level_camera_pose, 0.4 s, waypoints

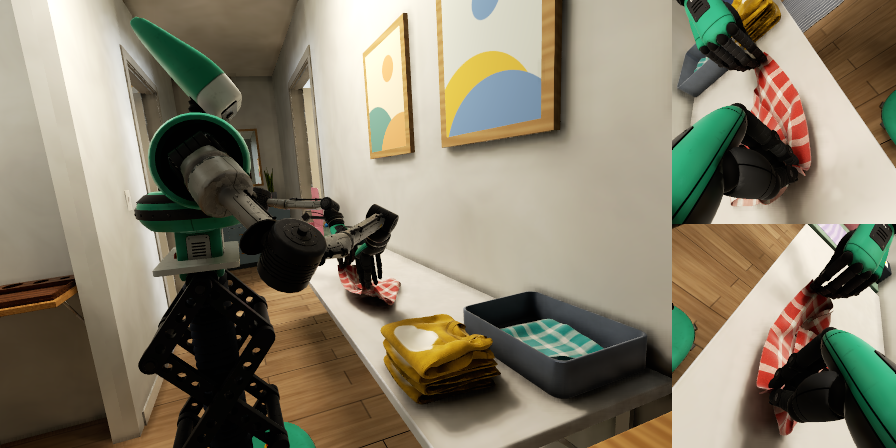R 58 320 886, 1 100 -1, -30 1 95, 0, tips 16 41 125, 22 52 126, 5 49 126, -13 47 121, -28 49 109. L -9 319 1103, 0 100 0, -37 0 93, 0, tips 15 -41 125, 21 -53 126, 5 -49 127, -13 -47 122, -28 -49 109. Base. Camera 408, -1 16 99, 100 9 0
R514580471501600499470501595000t500500500i500500500m500500500r500500500l500500500 L498580526500600500463500593000t500500500i500500500m500500500r500500500l500500500 B500500500

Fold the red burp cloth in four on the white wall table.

R515579471501600499472501596000t505540477i496477489m500487493 L498579526500600500464500593000t506461478i498524489m500513493
